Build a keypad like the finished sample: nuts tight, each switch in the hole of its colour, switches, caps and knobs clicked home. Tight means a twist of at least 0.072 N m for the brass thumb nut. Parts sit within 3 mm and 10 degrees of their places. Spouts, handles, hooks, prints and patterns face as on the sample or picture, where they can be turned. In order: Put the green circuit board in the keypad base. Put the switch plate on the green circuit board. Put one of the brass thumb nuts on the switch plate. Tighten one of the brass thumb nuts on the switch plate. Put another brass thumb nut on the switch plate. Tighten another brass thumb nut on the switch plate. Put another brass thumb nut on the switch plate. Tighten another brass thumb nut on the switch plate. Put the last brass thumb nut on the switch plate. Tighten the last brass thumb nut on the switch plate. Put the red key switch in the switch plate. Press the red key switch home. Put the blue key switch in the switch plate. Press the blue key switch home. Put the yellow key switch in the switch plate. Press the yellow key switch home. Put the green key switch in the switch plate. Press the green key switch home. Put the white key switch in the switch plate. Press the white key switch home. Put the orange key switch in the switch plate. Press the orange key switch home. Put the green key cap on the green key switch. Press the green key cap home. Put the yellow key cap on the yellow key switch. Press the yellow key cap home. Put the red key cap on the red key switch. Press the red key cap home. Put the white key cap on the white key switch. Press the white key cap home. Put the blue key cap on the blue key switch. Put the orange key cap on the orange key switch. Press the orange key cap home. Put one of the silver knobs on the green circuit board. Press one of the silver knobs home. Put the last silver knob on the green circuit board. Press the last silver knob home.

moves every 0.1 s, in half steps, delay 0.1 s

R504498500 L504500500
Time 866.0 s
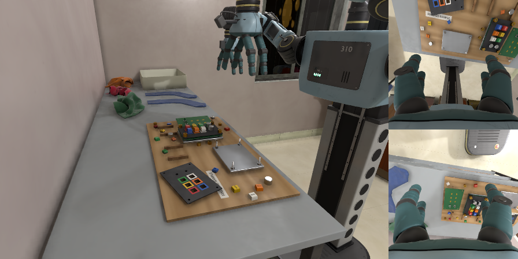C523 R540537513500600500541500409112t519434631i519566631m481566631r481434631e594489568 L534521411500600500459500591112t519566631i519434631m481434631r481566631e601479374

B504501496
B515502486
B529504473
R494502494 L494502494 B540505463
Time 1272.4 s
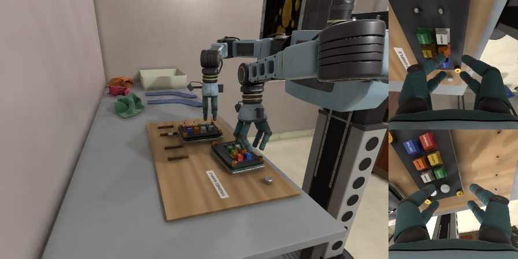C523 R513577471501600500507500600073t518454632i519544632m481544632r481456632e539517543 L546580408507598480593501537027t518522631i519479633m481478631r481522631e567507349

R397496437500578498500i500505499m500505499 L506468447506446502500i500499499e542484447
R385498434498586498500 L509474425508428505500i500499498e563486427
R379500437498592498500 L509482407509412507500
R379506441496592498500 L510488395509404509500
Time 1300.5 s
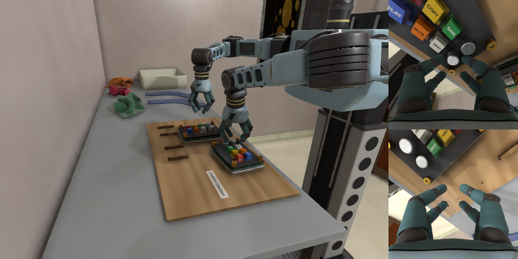C523 R508576488500600500409500542022t518481631i519519631m481519631r481481631e548516552 L537584430509598520409500542028t518522631i519477631m481478631r481522631e564511353

L502474502496500502500
L498470502490500505500
L487470509484500507500
L475478516483500509500
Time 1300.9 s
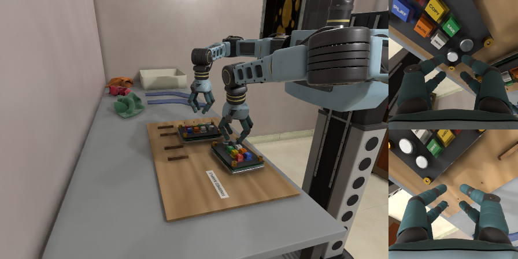C523 R508576487500600500409500542022t518481631i519519631m481519631r481481631e548516552 L536580431508598517409500541028t518522631i519477631m481478631r481522631e563508355

L475496518482500507500
L481512513486500507500
L488522507490500505500
L496522500
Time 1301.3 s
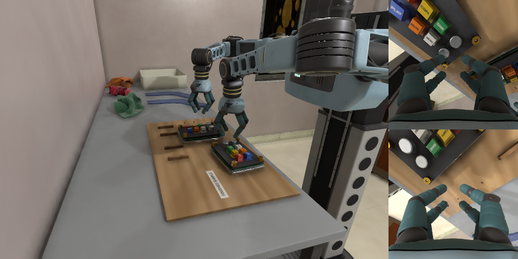C523 R508576488500600500409500542022t518481631i519519631m481519631r481481631e548516552 L532580433504600508409500542028t518522631i519477631m481478631r481522631e560506362

L500520500
L502522498
L502524498
L500524498
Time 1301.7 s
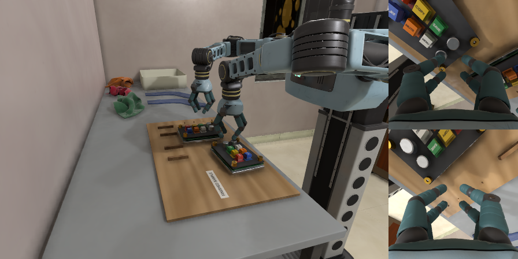C523 R509576487500600500409500542022t518481631i519519631m481519631r481481631e548516552 L532582433503600505409501541027t518522631i519479629m481478631r481522631e560507363

L500522500i500498503
Li500498504
hold
Li500498505
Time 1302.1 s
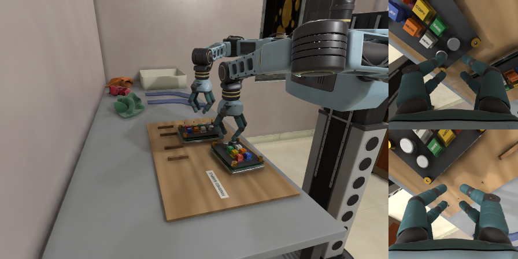C523 R508576487500600500409500542022t518481631i519519631m481519631r481481631e548516552 L532582433503600504409502541027t518522631i519479629m481478631r481522631e560507364

Li500497505
hold
R498490498t500487500i500512500m500512500r500488500 L500512498t500513500i500482504m500487500r500513500
R498472500t500479500i500521500m500521500r500479500 L500494498t500518500i500473503m500482500r500518500
R498446502 L500474498i500469502
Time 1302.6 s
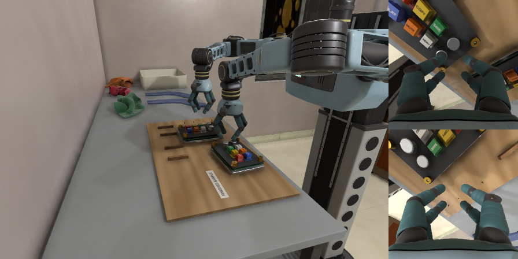C523 R508575488500600500409500542042t518470631i519528631m481529631r481472631e548516552 L531582433503600504409501541040t518533631i519477631m481469631r481531631e560507364

R501418508 L504454496i500468501m500491500r500509500
R500410524500500502500i500505500m500505500 L508428495502500504500i500484498
R493422547 L509404491496500504500i500503498
R486452559 L510398477494500504500i500510499
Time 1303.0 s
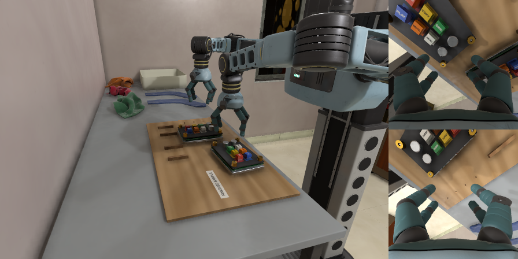C523 R507562491499600500409499542063t518461631i519540631m481540631r481460631e551513554 L532572433502600505409500541074t518540631i519450631m481460631r481539631e561502361

R484480559 L515408457492502503500i500510500
R489496543 L520436440492500503500i500506500
R496500522 L522468438e529478458
L518492451496500500500e522486468
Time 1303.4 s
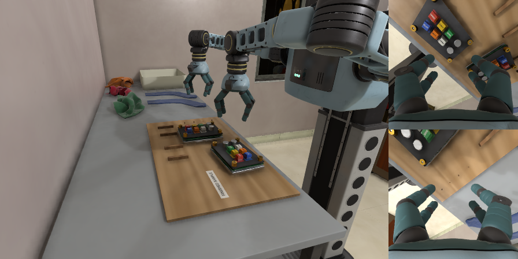C523 R505560499500600500409500542063t518461631i519540631m481540631r481460631e555513557 L534560425500600501409499542064t518540631i519459631m481460631r481539631e566495355

Le513494481
L505502488
hold
hold
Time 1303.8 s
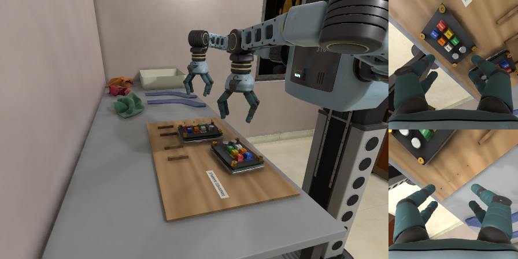C523 R505560500500600500409500542063t518461631i519540631m481540631r481460631e555513557 L535560421500600500409500542064t518540631i519460631m481460631r481539631e568494353

hold
hold
hold
R502498498
L504498498
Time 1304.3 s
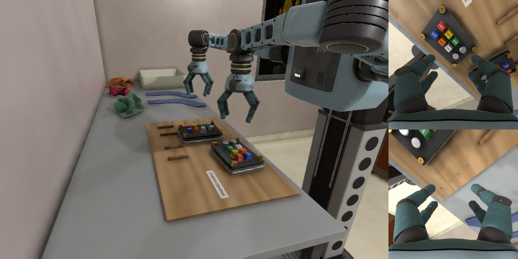C523 R505560500500600500409500542063t518461631i519540631m481540631r481460631e555513557 L535560421500600500409500542064t518540631i519460631m481460631r481539631e568494353

hold
hold
L502500498
hold
hold
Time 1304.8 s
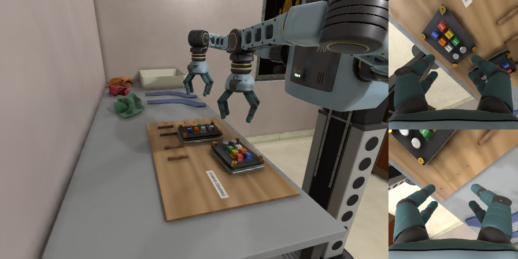C523 R505560499500600500409500542063t518461631i519540631m481540631r481460631e555513557 L535560421500600500409500542064t518540631i519460631m481460631r481539631e568494352

hold
hold
hold
hold
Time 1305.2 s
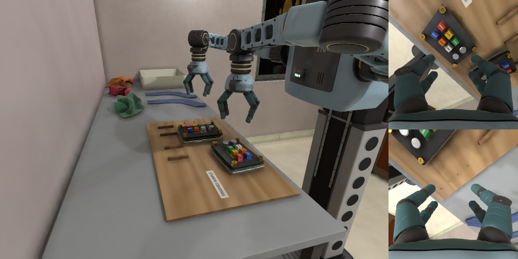C523 R505560500500600500409500542063t518461631i519540631m481540631r481460631e555513557 L535560421500600500409500542064t518540631i519460631m481460631r481539631e568494352

done
